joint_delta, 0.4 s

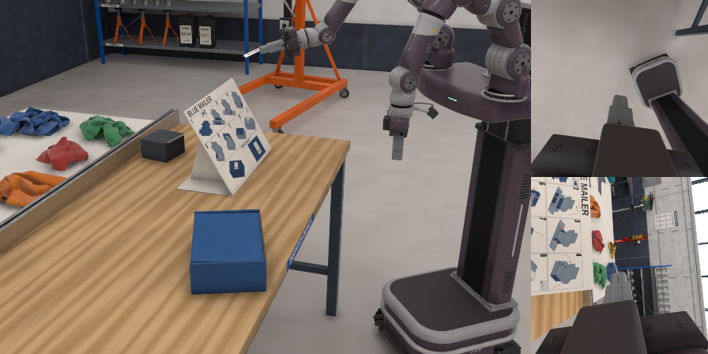R joints 21 25 26 97 -19 -46 -80, 638 -355 380, 97 -12 -21, 21 -2 98, 0. L joints 2 24 30 102 -1 23 -36, 412 201 170, 0 1 -100, -57 -82 0, 0. Torso joints 796. Base. Camera 1274 1609 821, -28 -87 -41, -95 31 -1

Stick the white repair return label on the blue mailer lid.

R499499500501501500499500 L501500500501501500498501 B579589477
